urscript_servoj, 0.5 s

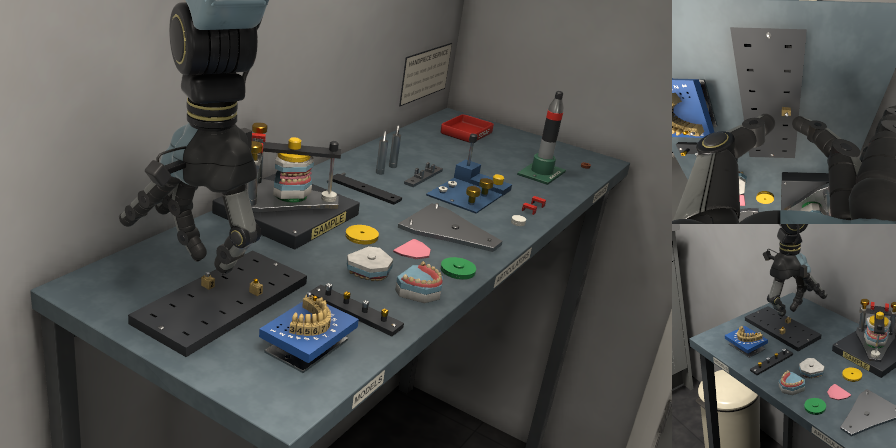R joints -54 84 -31 82 65 34 -26, 645 373 69, -1 -1 -100, 97 26 -1, 23, tips 0 -24 175, 30 125 156, 0 22 178, -30 123 158. Torso joints 860. Camera -159 841 589, 68 -57 -45, -60 -79 9
servoj([-0.9411, 1.4595, -0.5385, 1.4318, 1.1308, 0.5986, -0.4489])
rq_move(217)
set_thumb([0.000, -0.024, 0.175])
set_index([0.030, 0.125, 0.156])
set_middle([0.000, 0.022, 0.178])
set_ring([-0.030, 0.123, 0.158])
set_torso([0.860])

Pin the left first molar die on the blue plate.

servoj([-0.9172, 1.5151, -0.5170, 1.3677, 1.1248, 0.5782, -0.4563])
rq_move(216)
set_index([0.030, 0.124, 0.157])
set_middle([0.000, 0.022, 0.177])
set_ring([-0.030, 0.125, 0.156])
